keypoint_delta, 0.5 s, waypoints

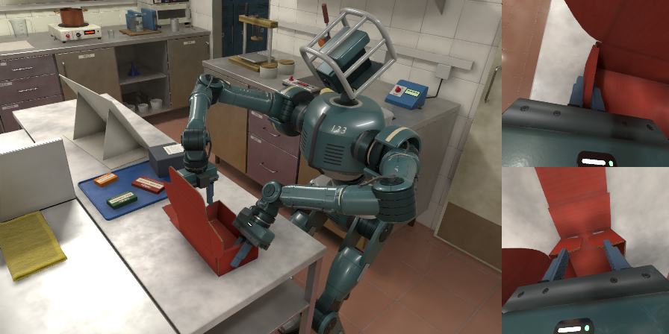R -133 670 937, 2 100 -5, 80 1 60, 65. L -22 720 759, -51 77 -37, -59 0 81, 9. Base. Camera 751, 2 50 87, 100 -3 0

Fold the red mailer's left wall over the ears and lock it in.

R502524501496500503502499509 L497502499494503515511503491 B500500500
